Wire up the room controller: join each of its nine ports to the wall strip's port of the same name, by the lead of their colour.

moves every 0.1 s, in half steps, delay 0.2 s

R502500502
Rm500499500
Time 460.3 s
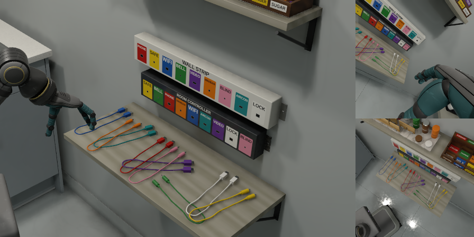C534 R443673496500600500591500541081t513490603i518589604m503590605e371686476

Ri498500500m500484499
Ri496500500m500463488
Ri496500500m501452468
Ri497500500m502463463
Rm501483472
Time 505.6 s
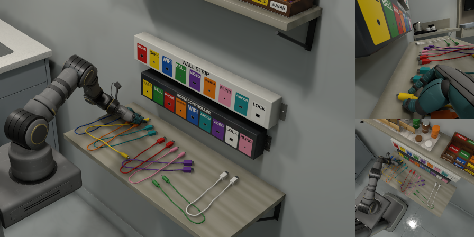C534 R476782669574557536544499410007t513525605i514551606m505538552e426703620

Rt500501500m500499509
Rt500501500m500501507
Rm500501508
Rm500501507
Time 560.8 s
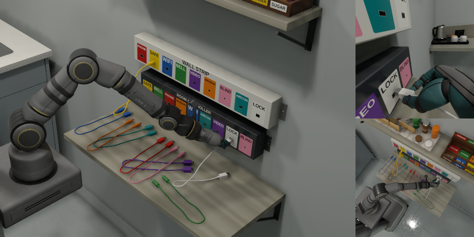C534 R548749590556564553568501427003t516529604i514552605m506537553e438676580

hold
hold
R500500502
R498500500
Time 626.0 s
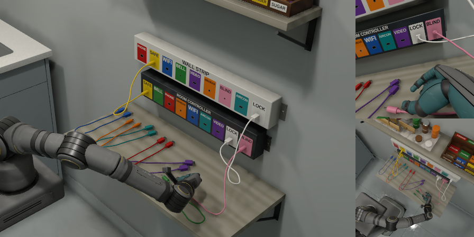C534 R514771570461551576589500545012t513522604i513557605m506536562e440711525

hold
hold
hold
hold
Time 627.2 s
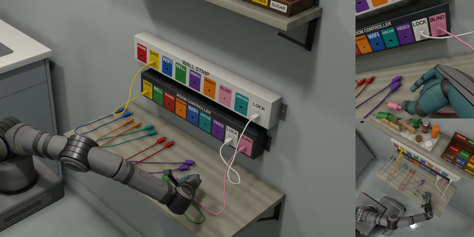C534 R513773571459551576588500547012t513522604i513557605m506536562e441715527

R476528548496512499500
R477534546496512499500
R485534532
R492530520
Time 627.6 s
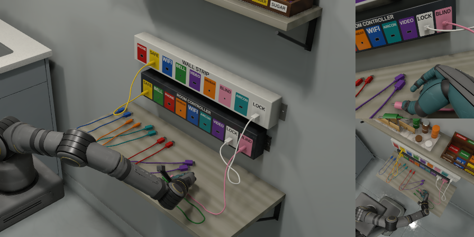C534 R510777578465553577591500541012t513522604i513557605m506536562e440709525

R500522508
R503516505
hold
hold
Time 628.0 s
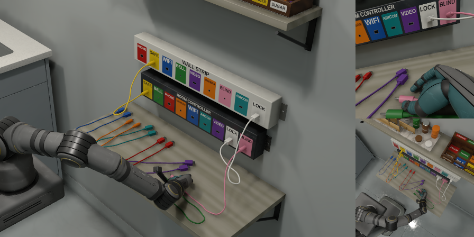C534 R509782582467554578592500539012t513522604i513557605m506536562e440710525

hold
Rt499503500i500497500
Rt499505500i500495500
hold
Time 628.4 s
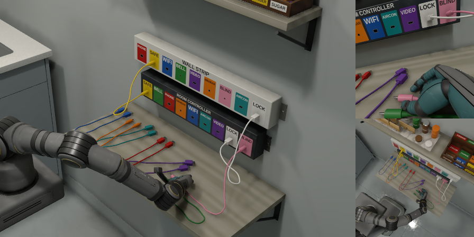C534 R509782582467554577592500539012t513522604i513556605m506536562e440711526

Rt499505500i500494500
Rt499505500i500494500
Rt499505500i500494500
Rt499502500
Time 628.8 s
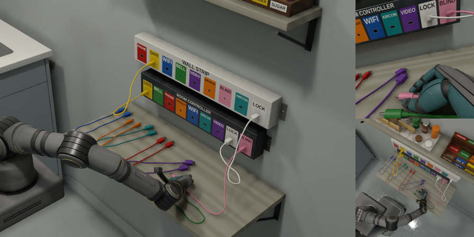C534 R509782582467554578592500539005t514526605i513552606m506536562e440711526

Rt500505498i501494498m500500499
Rt500509497i502490496m500500498
Rt500512496i502488495m500500497
hold
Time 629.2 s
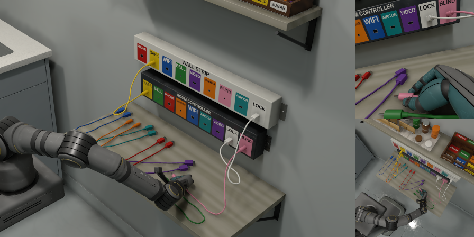C534 R509782582468554578592500539003t514527605i513549606m506536562e440711526

Rt500512496i502489496m500500497
hold
Rm500500497
Rt499509498i501492498
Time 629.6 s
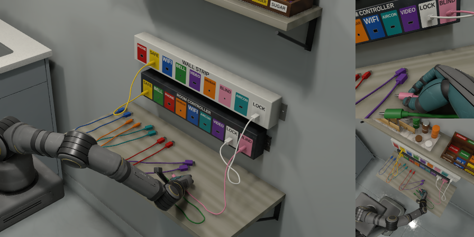C534 R509783582467554577592500539002t514528605i514548605m506537559e440711526

Rt499506499i500495499m500500497
Rt499506498i500494498
Rt500508497i501492497m500501498
R500498502t500510497i502490497
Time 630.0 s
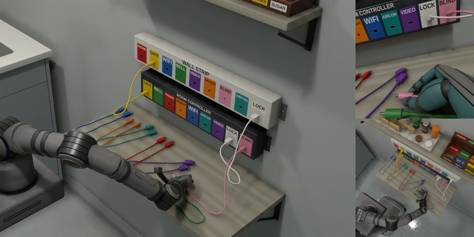C534 R509782582467554577592500539003t514528605i514549606m506537556e440711526

R500480500500502500500t500511497i502490497m500501499e492486492
R502456500500506500500t500510497i501491497m500500499e485466489
R504420499500514500500t500506499i500494498e472436486
R506390501500524500500m500500501e460412486
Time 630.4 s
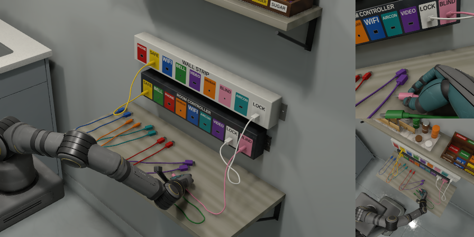C534 R509781582468554578592500538003t513528605i514549606m506538554e440710526

R510370498500534500500
R512358497500542500500t501507498
R514358499502548500500e426392506
R514360499502554500500e421400513
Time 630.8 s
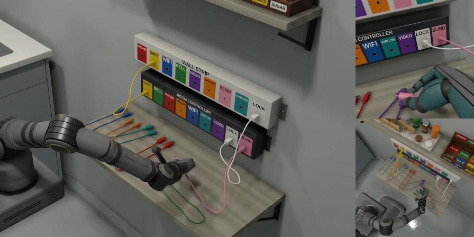C534 R511761582481554582597500523003t513528605i513549606m506538555e433696523

R514366499502558500500e419410522
R515374501500558500500m500499501e423420531
R515396501500556500500
R513420503500550500500
